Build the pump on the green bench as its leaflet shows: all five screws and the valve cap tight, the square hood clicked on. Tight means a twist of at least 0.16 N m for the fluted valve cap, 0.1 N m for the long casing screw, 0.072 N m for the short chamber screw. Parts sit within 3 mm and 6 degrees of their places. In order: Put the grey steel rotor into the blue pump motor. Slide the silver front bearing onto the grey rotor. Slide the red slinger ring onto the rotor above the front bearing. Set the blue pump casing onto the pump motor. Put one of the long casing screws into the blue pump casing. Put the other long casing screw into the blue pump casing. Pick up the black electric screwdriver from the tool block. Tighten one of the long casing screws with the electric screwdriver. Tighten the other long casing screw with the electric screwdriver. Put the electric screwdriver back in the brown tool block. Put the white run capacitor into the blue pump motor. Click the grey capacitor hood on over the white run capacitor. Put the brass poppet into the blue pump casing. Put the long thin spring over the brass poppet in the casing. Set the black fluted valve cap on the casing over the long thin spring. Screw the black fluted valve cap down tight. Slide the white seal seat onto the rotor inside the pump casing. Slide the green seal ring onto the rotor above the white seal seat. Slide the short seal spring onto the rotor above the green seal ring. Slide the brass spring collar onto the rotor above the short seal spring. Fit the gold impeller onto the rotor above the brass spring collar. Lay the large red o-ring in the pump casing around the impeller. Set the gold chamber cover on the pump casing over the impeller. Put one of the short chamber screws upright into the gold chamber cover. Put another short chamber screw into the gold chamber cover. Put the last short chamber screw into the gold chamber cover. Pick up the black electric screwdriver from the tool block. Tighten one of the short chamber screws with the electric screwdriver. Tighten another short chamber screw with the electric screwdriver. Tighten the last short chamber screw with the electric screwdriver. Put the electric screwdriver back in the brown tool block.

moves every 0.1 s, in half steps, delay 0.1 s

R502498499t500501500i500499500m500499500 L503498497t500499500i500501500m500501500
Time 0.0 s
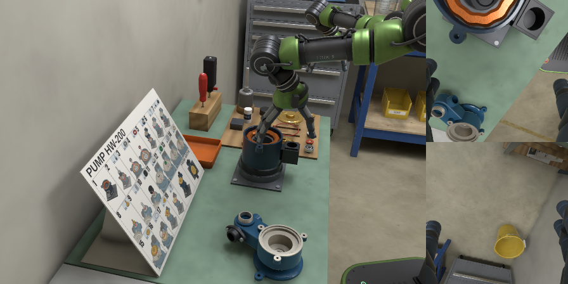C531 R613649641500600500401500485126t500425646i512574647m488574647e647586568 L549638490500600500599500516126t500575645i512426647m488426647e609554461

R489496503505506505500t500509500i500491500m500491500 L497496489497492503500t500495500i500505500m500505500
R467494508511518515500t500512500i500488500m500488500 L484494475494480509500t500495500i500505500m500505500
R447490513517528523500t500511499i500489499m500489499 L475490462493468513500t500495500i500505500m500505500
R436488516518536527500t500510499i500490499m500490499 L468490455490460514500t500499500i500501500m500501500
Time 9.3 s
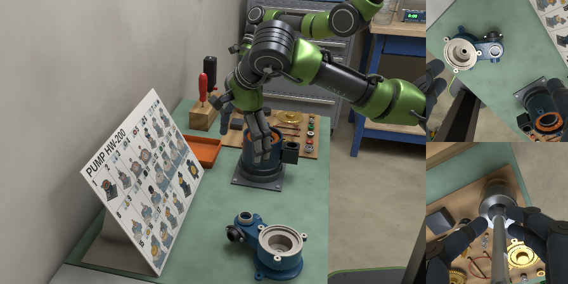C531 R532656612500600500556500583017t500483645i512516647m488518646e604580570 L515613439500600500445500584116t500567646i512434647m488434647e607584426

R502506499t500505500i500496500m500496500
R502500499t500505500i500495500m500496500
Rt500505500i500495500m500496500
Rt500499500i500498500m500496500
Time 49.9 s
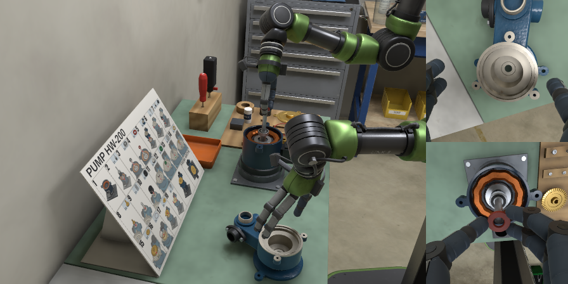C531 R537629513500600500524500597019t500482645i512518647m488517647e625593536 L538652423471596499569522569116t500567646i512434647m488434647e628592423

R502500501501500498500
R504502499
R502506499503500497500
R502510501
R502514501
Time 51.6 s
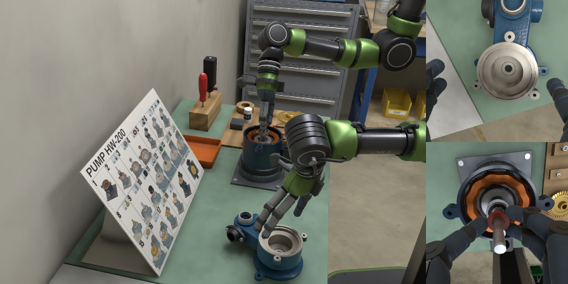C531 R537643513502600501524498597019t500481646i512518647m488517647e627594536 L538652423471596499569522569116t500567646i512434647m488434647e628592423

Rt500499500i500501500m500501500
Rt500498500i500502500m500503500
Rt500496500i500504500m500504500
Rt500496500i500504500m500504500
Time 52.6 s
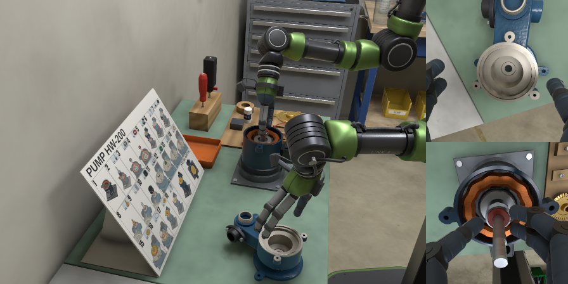C531 R537644513502600501524499597030t500476646i512523647m488523647e627594536 L538652423471596499570522569116t500567646i512434647m488434647e628592423

R502454501 L502516499501502488500
R502432501 L504526499500502485500
R499412502 L504536501501500482500
R501404502499500502500 L504550501500500477500
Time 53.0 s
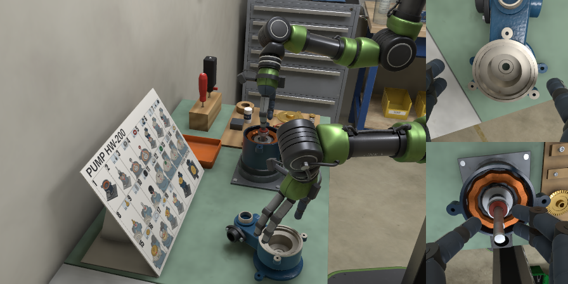C531 R537634513501600501524499597035t500473646i512525647m488526647e626593535 L539656422479598499572516568116t500567646i512434647m488434647e623590423

R499416512498502508500 L502568501500500475500
R493434525496504514500t500506500i500495500m500495500 L502582501501500473500
R485462542496506524500i500494500m500494500 L502586501502500476500
R482482553496508532500t500507500i500494500m500494500 L502576501501500480500t500497500i500504500m500504500
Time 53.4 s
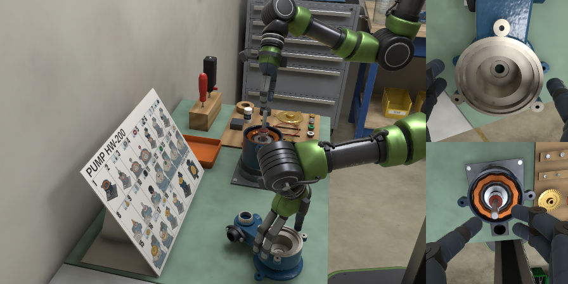C531 R535622517492600499526503596026t500478646i512521647m488521647e626593536 L539671422496600500573503568116t500567646i512434647m488434647e610585421

R480498561495512536500t500506500i500494500m500494500 L502554501t500496500
R480502561495512536500t500502499i500499499m500498499 L504530501t500496500i500504500m500504500
R485504550496510530500t500504498i500497499m500496499 L504514501t500496500i500504500m500504500
R490502537499506520500t500502500i500498500m500497500 Lt500496500i500504500m500504500
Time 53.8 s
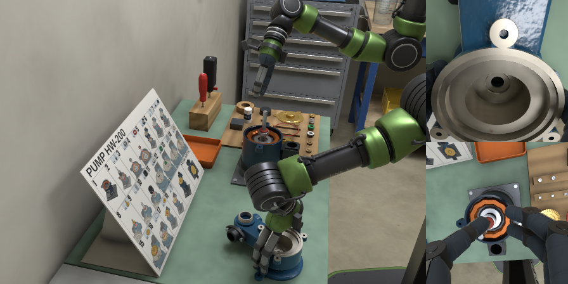C531 R531622526474597497531511595018t500483645i512517646m488518646e634594537 L539677423500600500573500568106t500562646i512439647m488439647e602581420

R495502519501504513500t500503500i500498500m500498500 Lt500496500i500504500m500504500
R498500508t500502500 Lt500496500i500504500m500504500
Rt500499500i500499500m500499500 Lt500496500i500504500m500504500
Rt500499500 Lt500496500i500504500m500504500
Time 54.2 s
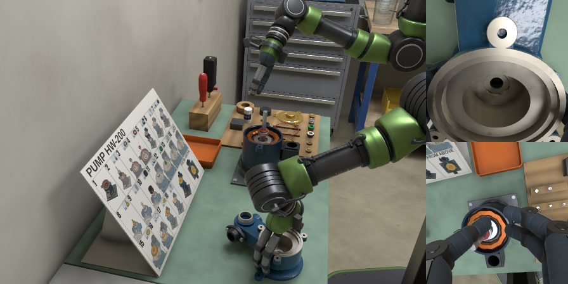C531 R530622528469595498532512594014t500485645i512516646m488516646e636594537 L539677423500600500573500568097t500558646i512444647m488444647e602580420

Lt500501500i500504500m500504500
Li500504500m500504500
Li500504500m500504500
Li500505500m500505500
Lm500499500
Lt500496500i500503500m500503500
L504498501t500485501i500509500m500510500
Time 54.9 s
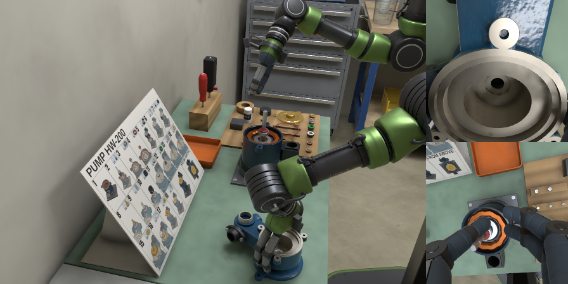C531 R530622528469595498532512594014t500484645i512515646m488515647e636594537 L539677423500600500573500568090t500557646i512450647m488450647e602580420

Lt500475500i500517500m500518500
Lt500474499i500520499m500520499
Lt500474498i500523498m500523498
hold
Lt500475499
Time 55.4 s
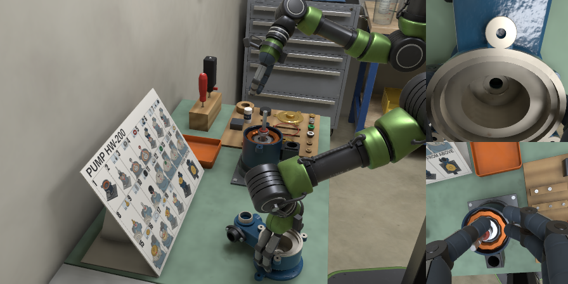C531 R530622528469595498532512594014t500484645i512515646m488515647e636595537 L539678423500600500573500568086t500554645i512451646m488451646e602580420

hold
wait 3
L500492500
hold
hold
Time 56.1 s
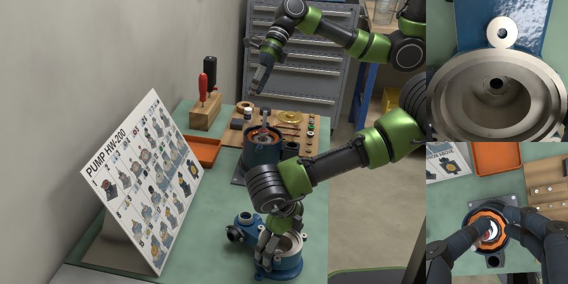C531 R530622528469595498532512594014t500484645i512515646m488515647e636595537 L539678423500600500573500568085t500554645i512452646m488452646e602580420

hold
L502486501
L502480499
L502470499
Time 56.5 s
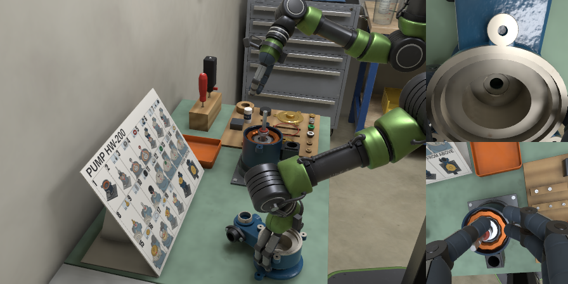C531 R530622528469595498532512594014t500484645i512515646m488515647e636595537 L539676423500600500573500568085t500554645i512452646m488453646e603581420

L504464499m500519499
L502462499
L502464501
hold
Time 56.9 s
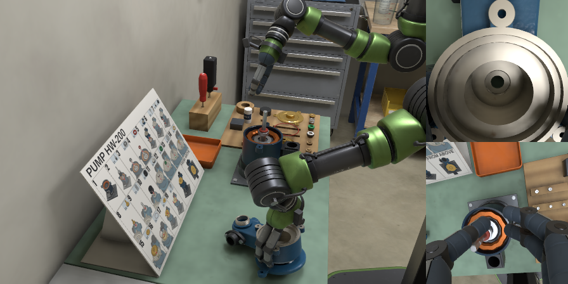C531 R530622528469595498532512594014t500484645i512515646m488515647e636595537 L539673422501600499573500568085t500554645i512451647m488453646e605582421

L501480502
L501472502
hold
hold
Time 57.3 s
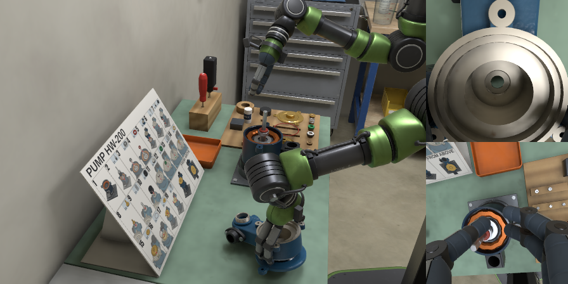C531 R530622528469595498532512594014t500484645i512515646m488515647e636595537 L539670423501600499573500568085t500555645i512451647m488453646e606583421

L502486501
hold
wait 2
L499490502
hold
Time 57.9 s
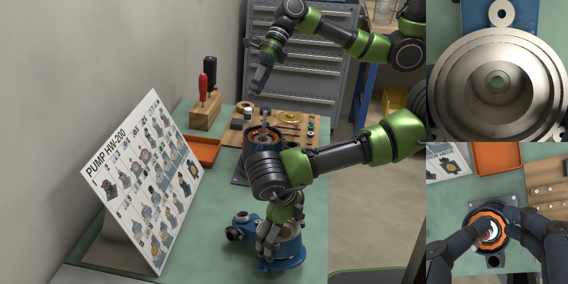C531 R530622528469595498532512594014t500484645i512515646m488515647e636595537 L539671422501600499573500568085t500555645i512451647m488453646e606583421

hold
L502490501
hold
L502488501
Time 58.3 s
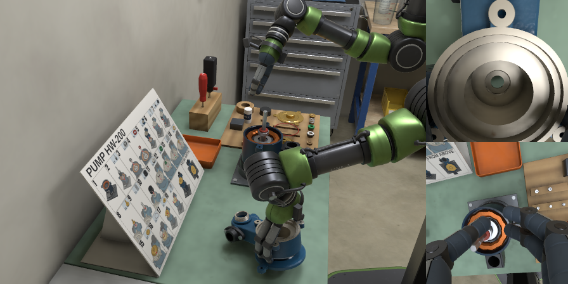C531 R530622528469595498532512594014t500484645i512515646m488515647e637595537 L539671423501600499573500568085t500555645i512451647m488453646e606583421

hold
R503504503498498499500 L501482504
R501514511497498495500 L503476513505498505500
R499534520495498488500 L503464530505496505500
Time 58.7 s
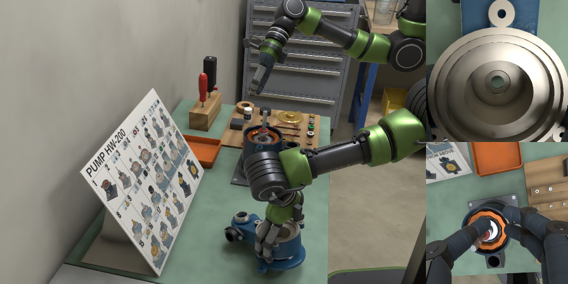C531 R530623528470595497531512594014t500484645i512515646m488515647e636594537 L539670423501600499573500568085t500555645i512451647m488453646e606583421

R497560536493498480500 L501448550507492506500
R493584550489498472500 L499434568507490506500
R493600560488498466500 L502424581507488506500
R491608566487498463500 L502418587506486508500
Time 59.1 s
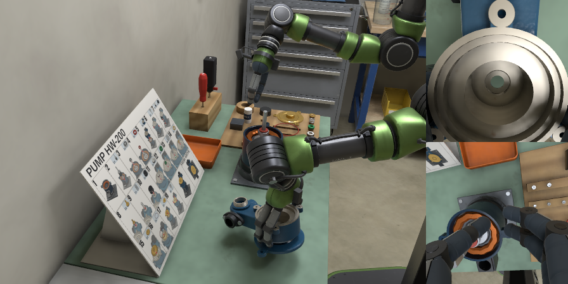C531 R529638537487599491532513594014t500484645i512515646m488515647e628594539 L539661435499600501568500573085t500555645i512451647m488453646e611586424

R491612566487496463500 L502414589508486508500
R492612564487496463500 L500414589508486508500
R493608560486496465500 L500414587508486508500
R494594554488498468500 L502416587508486508500
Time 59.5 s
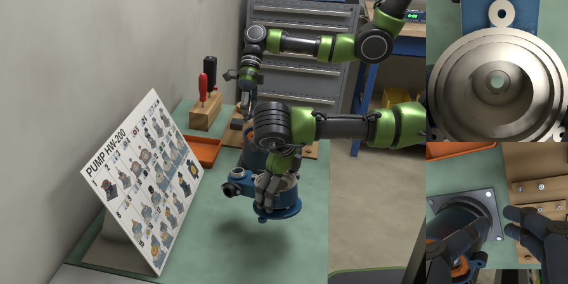C531 R527658547509598482533514593014t500484645i512515646m488515647e612589546 L538649450496600503562500579085t500555645i512451647m488453646e616588428

R498572541492498475500 L502416587508486508500
R501546527496498484500 L502416587508486508500
R503522513 L502416587508486510500
R503506505501500498500 L503416585508486510500
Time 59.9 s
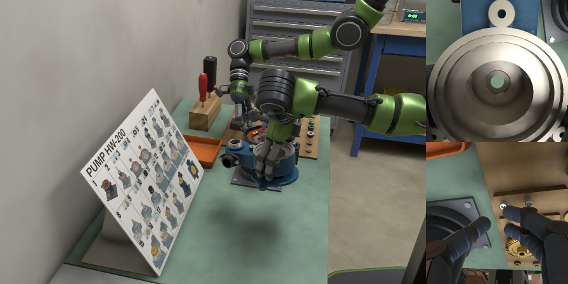C531 R527666552518596479533514593014t500484645i512515646m488515647e599583552 L538638463494600504556500583085t500555645i512451647m488453646e618588432

L503416585508486510500
L503416585508486510500
L503416585508488510500
L502420587508486510500
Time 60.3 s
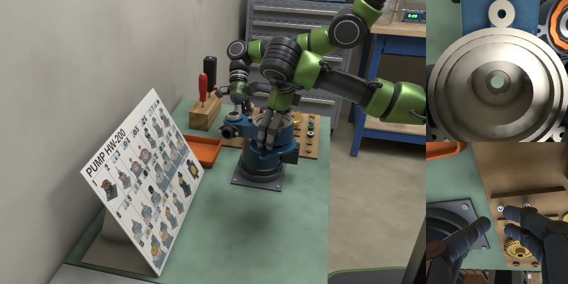C531 R527666552518596479534514593014t500484645i512515646m488515647e599583552 L538625480489599506548500588085t500555645i512451647m488453646e617588436

L503426590508486510500
L502436594506484510500
R505496497 L503454600506484510500
L502472602506484510500
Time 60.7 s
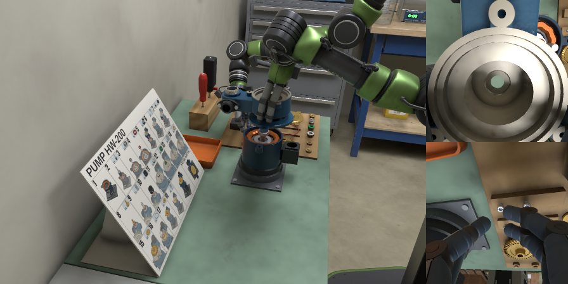C531 R527666552518596480534513593014t500484645i512515646m488515647e599583552 L537617494486599507541499591085t500554645i512451647m488453646e615586442

L505490600508484510500
L503500590505486512500
L505504567506490510500
L503502542504494509500
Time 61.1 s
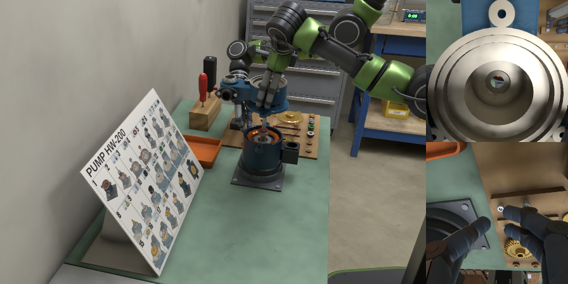C531 R527666552518596479534514593014t500484645i512515646m488515647e599583552 L537619511482598507533499594085t500555645i512451647m488453646e615585448

L503496519
L503490505502498507500
hold
hold
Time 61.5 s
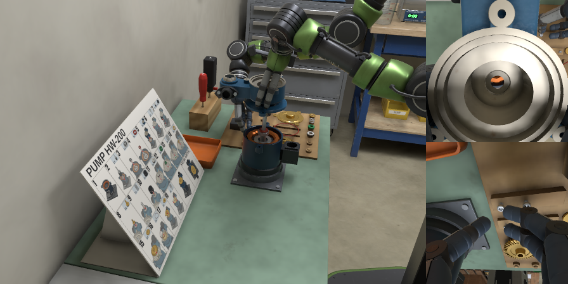C531 R527666552518596480534513593014t500484645i512515646m488515647e599583552 L537620513481598508531498595085t500555645i512451647m488453646e615585448

hold
L504486499
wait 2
R507494498 L507484496
R507494496 L507482496
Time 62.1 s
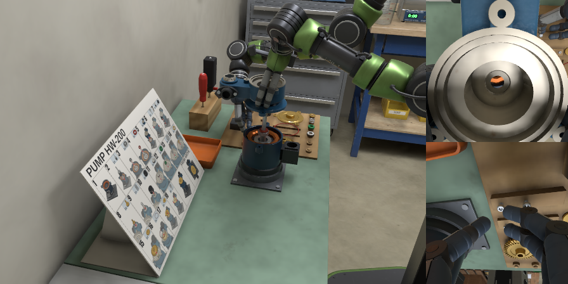C531 R527666552518596479534514593014t500484645i512515646m488515647e599583552 L537620513481598508531498595085t500555645i512451647m488453646e615585448

hold
hold
hold
L505488497
L503496497
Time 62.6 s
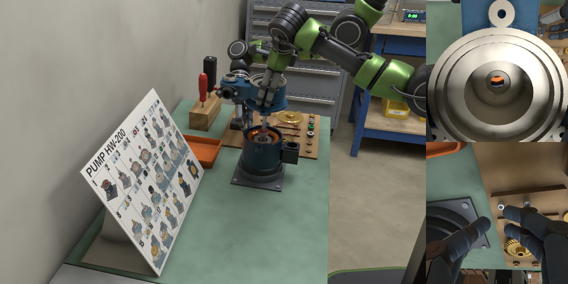C531 R527666552518596479534514593014t500484645i512515646m488515647e600584552 L538619513481598508531498595085t500555645i512451647m488453646e616585448

L503506497502500507500
L503520497
L505530497502500507500
L505526497
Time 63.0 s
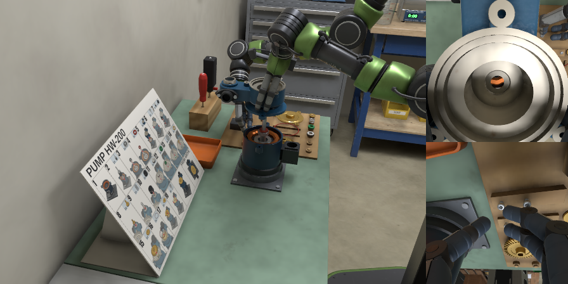C531 R527666552518596479534514593014t500484645i512515646m488515647e600584552 L537625513480598508531498595085t500555645i512451647m488453646e617586448

L505518497
hold
hold
hold
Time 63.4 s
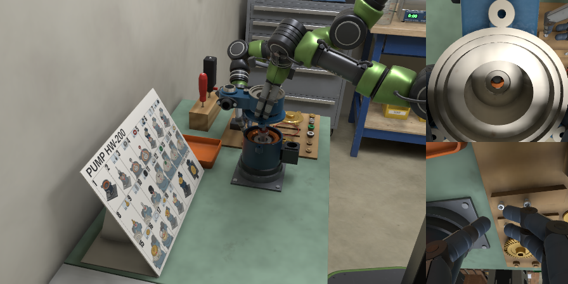C531 R527666552518596479534514593014t500484645i512515646m488515647e600584552 L537628513480598509531498595086t500555645i512451647m488453646e617586447

hold
L505488497
L505490497500500506500
L505494497
L505496497
L505498497
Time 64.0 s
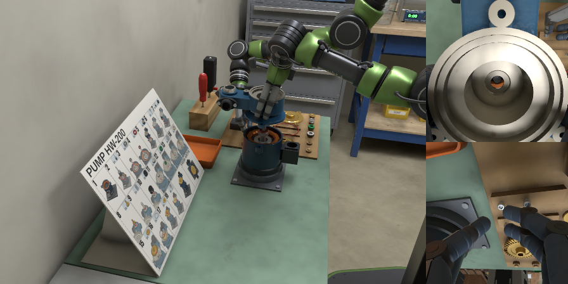C531 R527666552518596479534514593014t500484645i512515646m488515647e600584552 L537629513479597508531499595086t500555645i512451647m488453646e618586447

L505500497
L505500497
L505500497
L504500499
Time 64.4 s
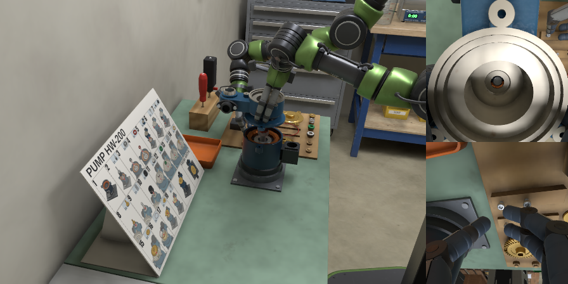C531 R527666552518596479534514593014t500484645i512515646m488515647e600584552 L538631513479597508531499595086t500555645i512451647m488453646e618586447

L504502499
L504502499
L503500497
L503500497
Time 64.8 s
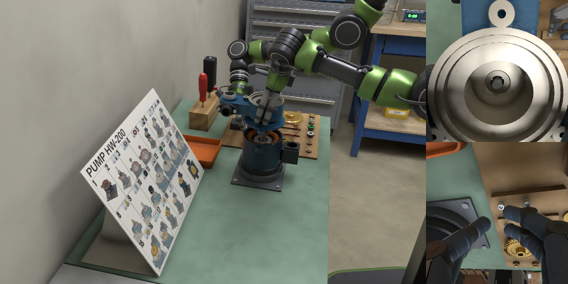C531 R527666552518596479534514593014t500484645i512515646m488515647e600584552 L537634513479597508531499595086t500555645i512451647m488453646e618586447

L505500497
L505500497
L505500497
L505500497
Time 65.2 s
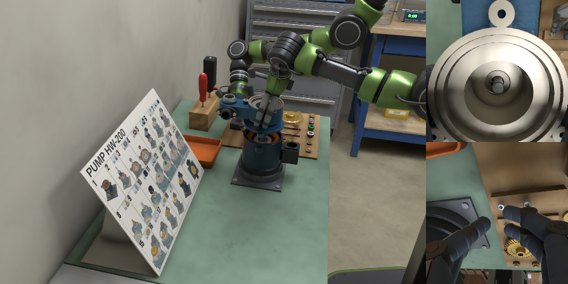C531 R527666552518596479534513593014t500484645i512515646m488515647e600584552 L537636513479597508531499595086t500555645i512451647m488453646e618586447

L504502499
L504502499
L504502499
L503500497
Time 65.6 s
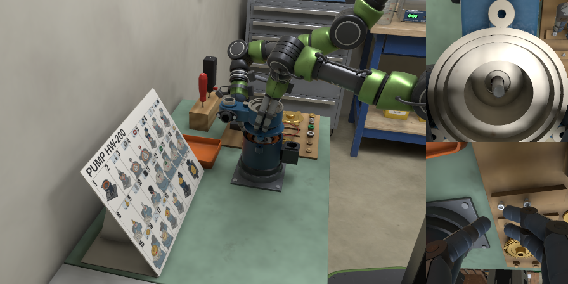C531 R527666552518596479534514593014t500484645i512515646m488515647e600584552 L538639513479597508531499595086t500555645i512451647m488453646e618586447

L503500497
L505500497
L505500497
L505500497
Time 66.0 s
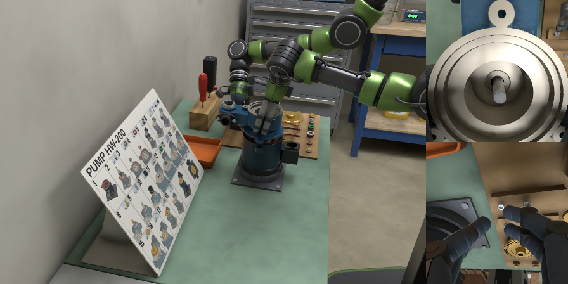C531 R527666552518596479534514593014t500484645i512515646m488515647e600584552 L537641513479597508531499595086t500555645i512451647m488453646e618586447

L504500499
L504502499
L505502497
L503500497
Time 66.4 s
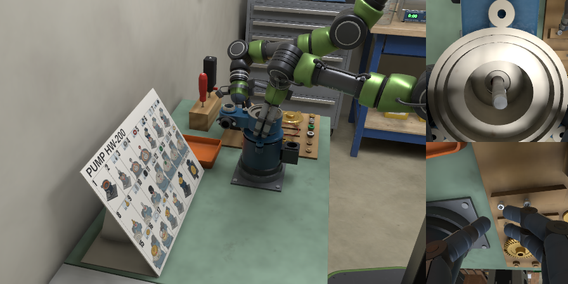C531 R527666552518596479534514593014t500484645i512515646m488515647e600584552 L538644513479597508531499595086t500555645i512451647m488453646e618586447

hold
hold
L505490497
hold
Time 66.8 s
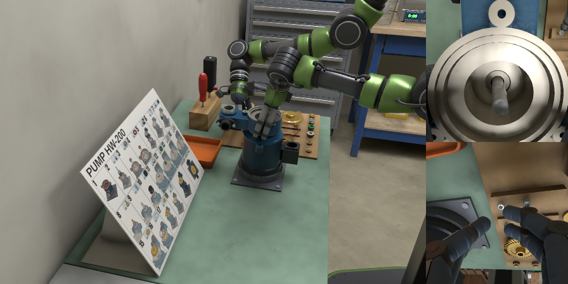C531 R527666552518596479534514593014t500484645i512515646m488515647e600584552 L537645513479597508531499595085t500555645i512451647m488453646e618586447

hold
L505486497
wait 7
L505498497500500500500t500476500i500520499m500517500
Lt500489500i500509500m500507500
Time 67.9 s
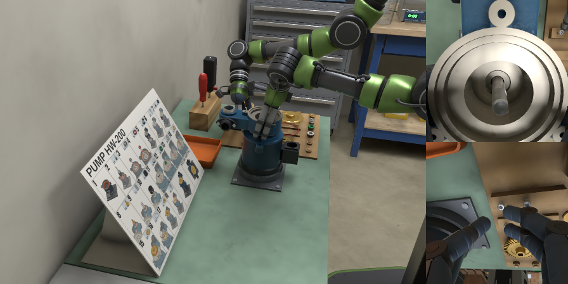C531 R527666552518596479534514593014t500484645i512515646m488515647e600584552 L537645513479597508531499595086t500555645i512451647m488453646e618586447

Lt500501500i500499500m500499500
Lt500502500i500498500m500498500
Lt500502500i500497500m500497500
L505498497t500503500i500497500m500497500
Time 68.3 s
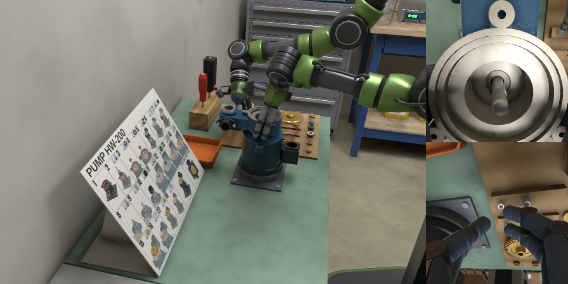C531 R527666552518596479534514593014t500484645i512515646m488515647e599584552 L537644513479598508531499595092t500558645i512448647m488450646e618586447

Lt500508500i500491500m500487500
Lt500517500i500485500m500479500
Lt500517499i500486499m500485500
Lt500512499i500492499
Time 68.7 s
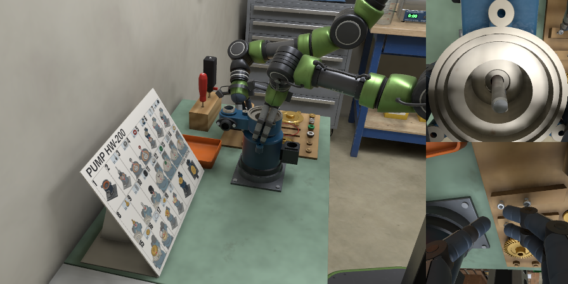C531 R527666552518596479534514593014t500484645i512515646m488515647e599584552 L538644513479597508531499595126t500576644i512433647m488431646e618586447

hold
L501492496t500497502i500502501m500503501
L501480496499500502500t500488505i500506502m500507502
L501456496t500482506i500511503m500511503
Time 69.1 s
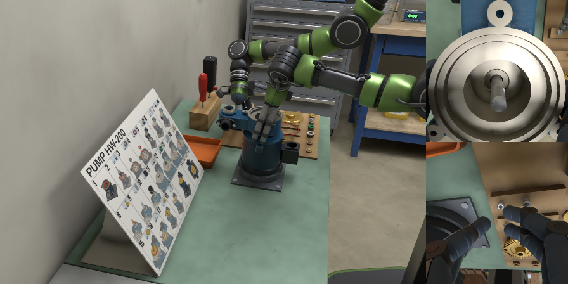C531 R527666552518596479534514593014t500484645i512515646m488515647e599584552 L537642513479597508531499595120t500573647i512435648m488435647e618586447

L502430499t500480505i500511503m500511503
L502420499
L502426499t500508496i500490498m500490498
L502450499t500514494i500488497m500488497
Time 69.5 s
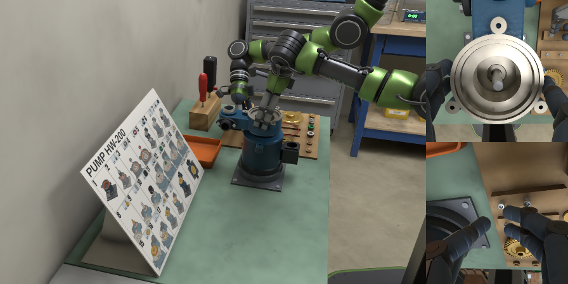C531 R527666552518596479534514593014t500484645i512515646m488515647e599584552 L538630513478597508531499595109t500564648i512438649m488438649e618586447

L502472499t500512495
Lt500503498
hold
Lt500499501
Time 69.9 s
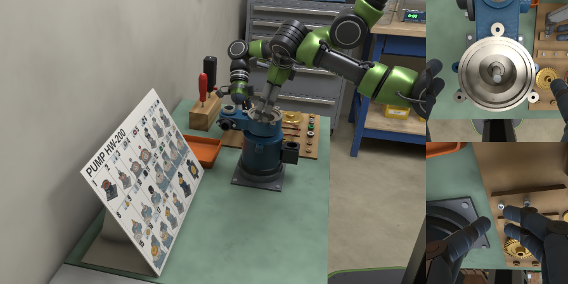C531 R527666552518596479534514593014t500484645i512515646m488515647e599584552 L538628513478597508531499595122t500570646i512431647m488431647e618586447

hold
hold
hold
L501500498
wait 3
R502510499
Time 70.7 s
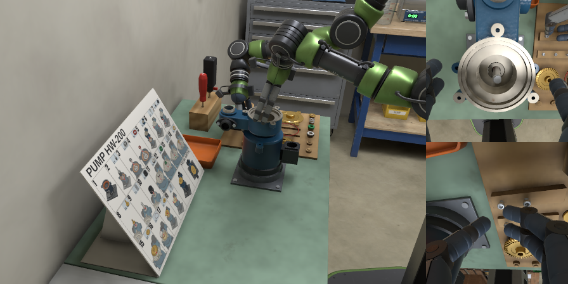C531 R527666552518596479534514593014t500484645i512515646m488515647e599584552 L537629513478597508531499595122t500570646i512431647m488431647e618586447

R502524499
R502540499
R501548498t500504500i500496500m500496500
R502542499i500495500m500495500
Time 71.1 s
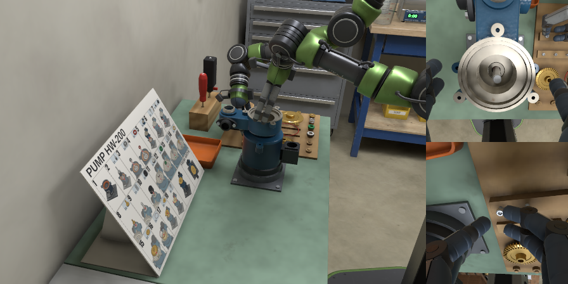C531 R527673552518596479534514593010t500486645i512513647m488513647e596581553 L537629513478597508531499595122t500570646i512431647m488431647e618586447

R502526499t500505500i500495500m500495500
R502512499t500505500i500495500m500495500
Rt500502500i500496500m500498500
Rt500499500i500496501m500500499
